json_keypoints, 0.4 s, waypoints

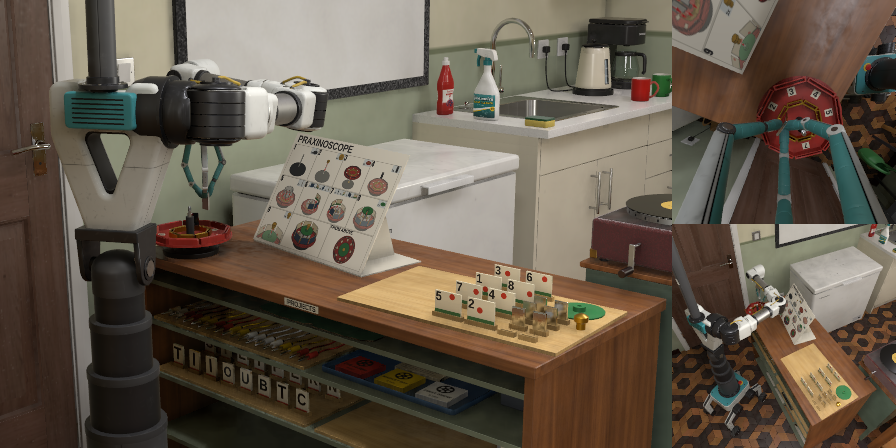R 604 50 961, -1 0 -100, -82 57 0, 0, tips 0 -9 199, 5 3 198, -4 3 199. Base. Camera -1827 -903 1543, 94 24 -25, 24 -97 0
{"arm": {"points": [605.1, 50.0, 1081.0, 612.8, 43.7, 961.0, 596.1, 55.3, 961.1], "thumb": [0.0, -9.2, 198.7], "index": [4.8, 3.2, 198.1], "middle": [-3.8, 2.6, 198.7]}, "base": [0.0, 0.0, 0.000]}

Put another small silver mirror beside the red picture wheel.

{"arm": {"points": [606.0, 51.4, 1045.2, 614.7, 46.3, 925.2, 597.1, 58.0, 925.3], "thumb": [0.0, 1.6, 195.4], "index": [-7.7, -4.2, 192.6], "middle": [8.4, -7.1, 192.7]}}
